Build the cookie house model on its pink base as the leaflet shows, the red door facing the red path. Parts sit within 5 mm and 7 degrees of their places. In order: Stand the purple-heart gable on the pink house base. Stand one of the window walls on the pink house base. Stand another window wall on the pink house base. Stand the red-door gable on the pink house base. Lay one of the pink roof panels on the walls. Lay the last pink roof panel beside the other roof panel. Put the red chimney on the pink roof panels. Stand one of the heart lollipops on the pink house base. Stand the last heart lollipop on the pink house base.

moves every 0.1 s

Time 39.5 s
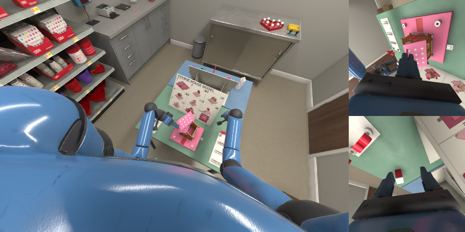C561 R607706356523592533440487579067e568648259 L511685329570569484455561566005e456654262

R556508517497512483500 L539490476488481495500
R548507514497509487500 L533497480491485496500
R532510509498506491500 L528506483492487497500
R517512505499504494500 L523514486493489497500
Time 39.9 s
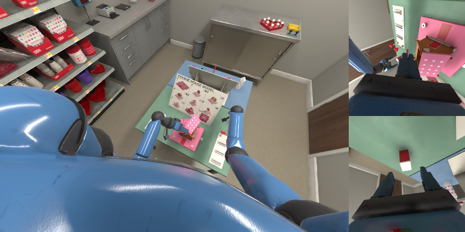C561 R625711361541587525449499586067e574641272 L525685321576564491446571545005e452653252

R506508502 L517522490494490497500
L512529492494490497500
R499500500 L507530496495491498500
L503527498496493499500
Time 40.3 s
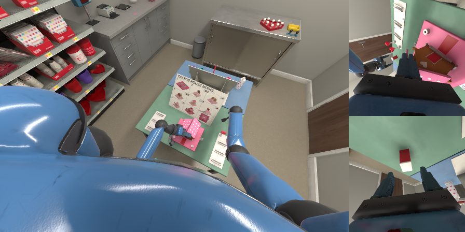C561 R626712362543587525450500586067e575640275 L530697318579561496443576532005e450653249

L501516499
L500505500
hold
hold
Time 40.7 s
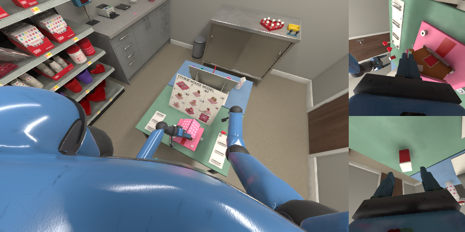C561 R626712362543587525450500586067e575639275 L530700318579561497443576530005e449653248

R501508500500501500500 L499503500500499500500
R501517501 L498507501
R500519501500501500500 L499509501
R500516501 L500508501
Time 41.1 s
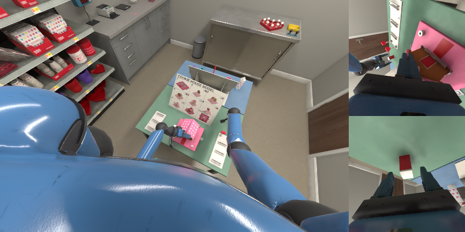C561 R626719362543587524451500587067e576637278 L530703318579561497442576529005e450653248

R500509500
hold
L499500499
hold
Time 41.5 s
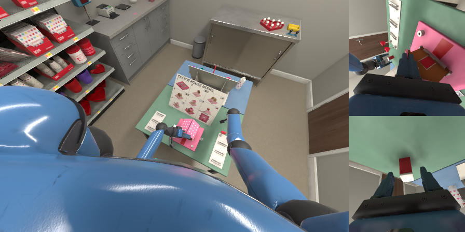C561 R626721362543587524451500587067e577636280 L530703318579561497443576529005e450653249

hold
hold
R500500500500500500460 L500500500499500500513
R500500500500500500460
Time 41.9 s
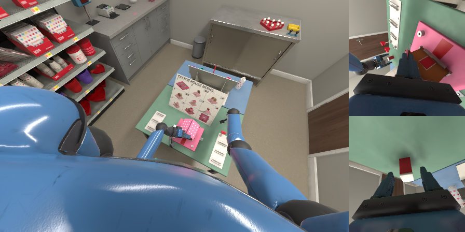C561 R626721362543587524451500587067e577636279 L530703318580560497443577529005e450653249

R500500500500500500460
hold
R500499500500500500460
R500499500500500500460 L500500500
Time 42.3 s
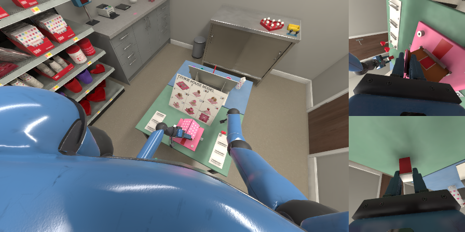C561 R627721362543587524451500587030e577636280 L530704318579561497443577529018e450653249

R500500500500500500469
hold
R500494500500499500500 L496497499
R499484500500498500500 L489492499
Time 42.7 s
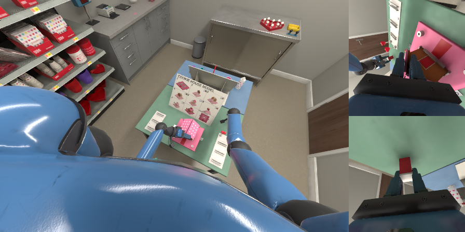C561 R626719362543587525450500587029e576636279 L528703318579561497443577529018e450653248

R496477499500496500500 L483488498
R491475498500493500500 L478484497
R484476496500489500500 L473482501500500500540
R477477495500486500500 L468482509500500500540
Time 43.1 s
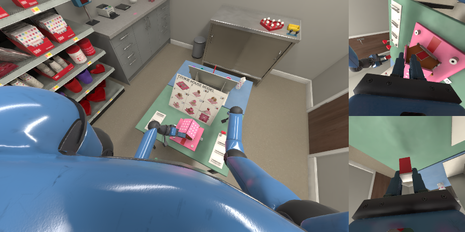C561 R621708361539587530439500579029e573642270 L518696318579561497443577529018e450652243

R471479495500483500500 L465484519500500500540
R465481494500479500500 L462484530500500500540
R460484493500475500500 L460485536500500500540
R456485492500472500500 L459486538500500500535
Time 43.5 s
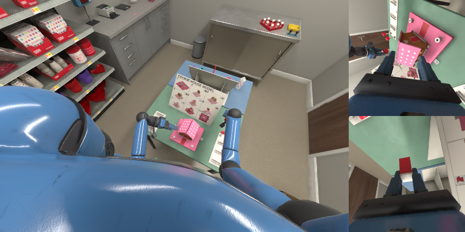C561 R605700358527587542416500554029e567649258 L500689331580560497443577529066e456653251

R454486491500470500500 L460486539
R454487490500469500500 L460485539
R456488490500469500500 L463486535
R456488490500469500500 L468488530
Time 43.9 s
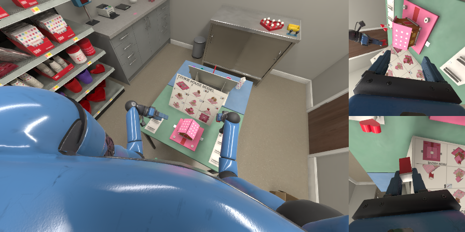C561 R585694353506587550401501510029e563652248 L483683347580560497443577529080e454654269

R456488490500470501500 L477495522
R457488490500470501500 L487504513
R456488489500469500500 L494506506
R455487488500469500500 L498503502
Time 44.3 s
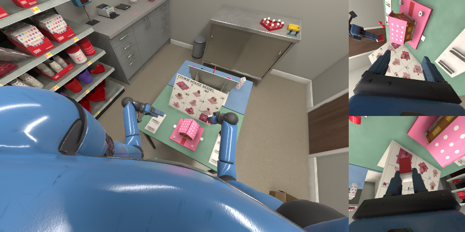C561 R565688348483587547407501465029e561653243 L478684352580560497443577529080e452653276

R454487487500469501500
R453487486500469501500
R451487486500470500500
R451486486499473500500
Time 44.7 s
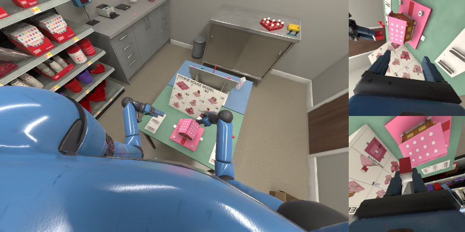C561 R544682342464587535432501427029e560653244 L478684352580560497443577529080e452653276

R457490487499478501500
R467497490500484501500
R477506493500488500500
R487514496500491500500
